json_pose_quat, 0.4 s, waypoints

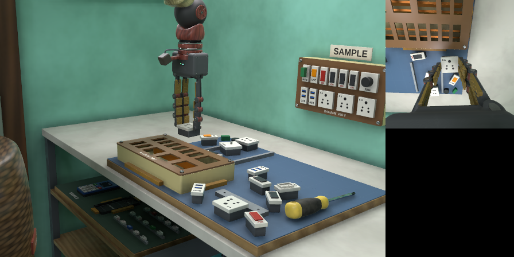R 575 299 107, 1 0 -100, -46 89 0, 47. Camera 304 -818 380, 24 94 -25, 97 -24 2
{"arm": {"position": [0.575, 0.299, 0.107], "rotation": [0.003, -0.236, 0.972, -0.001], "gripper": 0.047}}

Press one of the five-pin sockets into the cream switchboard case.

{"arm": {"position": [0.566, 0.265, 0.117], "rotation": [0.001, -0.007, 1.000, 0.002], "gripper": 0.038}}
